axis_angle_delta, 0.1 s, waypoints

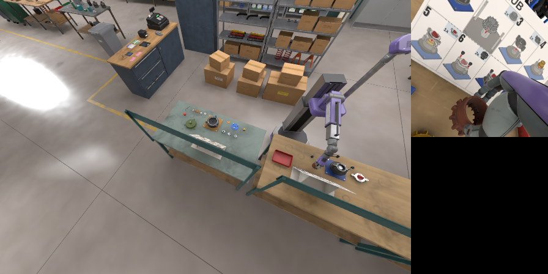R 758 -131 94, 0 1 -100, 91 -41 0, 46, tips 15 14 122, 24 75 123, 5 75 123, -8 28 65, -17 31 56. Base. Camera 1361 -1116 1626, -45 -16 -88, -17 98 -9

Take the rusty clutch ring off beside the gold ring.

position: -0.6 -1.1 -4.2; rotation: -0.20 -0.12 -0.97 2.1; gripper: 3.2; thumb: 0.0 2.6 -0.7; index: -0.1 -1.3 -0.2; middle: 0.0 -1.5 -0.4; ring: 0.0 0.0 -0.2; little: 0.1 0.0 0.1
base: 0.0 0.0 0.0
